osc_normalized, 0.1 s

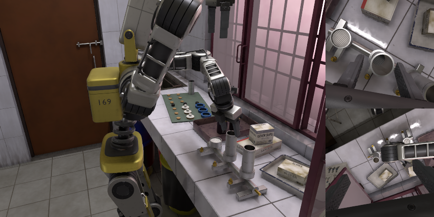R 303 -158 1396, 0 0 -100, 0 100 0, 110. L 396 -93 1011, 30 17 -94, 49 -87 0, 55. Base. Camera 40 -963 1506, 10 91 -40, 99 -12 -4

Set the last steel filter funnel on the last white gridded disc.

[0.000, 0.000, 0.000, 0.000, 0.000, 0.000, -1.00, 0.006, 0.137, 0.019, 0.014, -0.006, 0.029, 0.00, 0.000, 0.000, 0.000]
